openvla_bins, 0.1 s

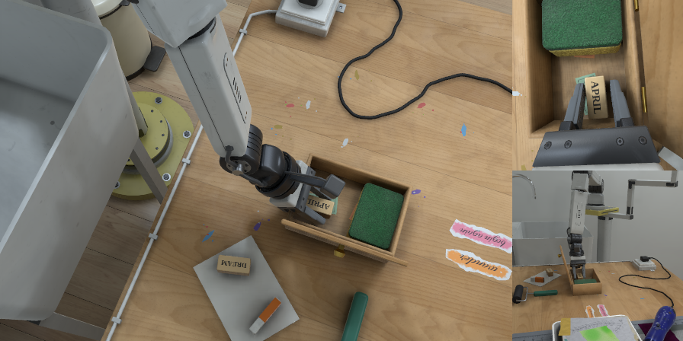R 102 58 856, 64 46 61, -31 89 -34, 31. Camera 1600, 0 -36 -93

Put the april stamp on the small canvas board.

128 128 128 128 128 128 53
